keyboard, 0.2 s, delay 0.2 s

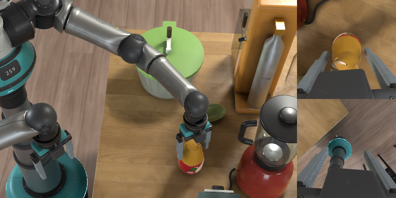R -240 1136 588, 0 100 0, -74 0 -67, 80. L 143 1304 725, 3 100 -8, -90 0 -43, 80. Camera 1418, 0 82 58, 100 0 0

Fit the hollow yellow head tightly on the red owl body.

L> r18
